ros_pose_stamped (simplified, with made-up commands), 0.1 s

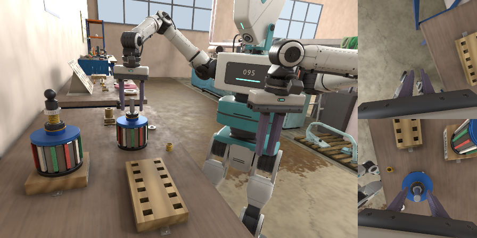R 448 -374 168, 0 0 -100, 58 -81 0, 62. L 476 154 157, 0 0 -100, 59 -80 0, 22. Base. Camera 1049 208 419, -81 -48 -33, -53 85 6
right_pose: {position: {x: 0.4485, y: -0.3739, z: 0.1676}, orientation: {x: 0.952, y: 0.306, z: 0.001, w: 0.002}}
right_gripper: {position: 0.0623}
left_pose: {position: {x: 0.4761, y: 0.1539, z: 0.1574}, orientation: {x: -0.950, y: -0.313, z: 0.000, w: 0.002}}
left_gripper: {position: 0.0217}
base: {forward: 0.0000, left: 0.0000, turn_left: 0.000}

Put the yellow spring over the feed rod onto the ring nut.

right_pose: {position: {x: 0.4479, y: -0.3712, z: 0.2108}, orientation: {x: 0.950, y: 0.313, z: 0.002, w: 0.002}}
left_pose: {position: {x: 0.4760, y: 0.1540, z: 0.1574}, orientation: {x: -0.950, y: -0.313, z: 0.000, w: 0.002}}
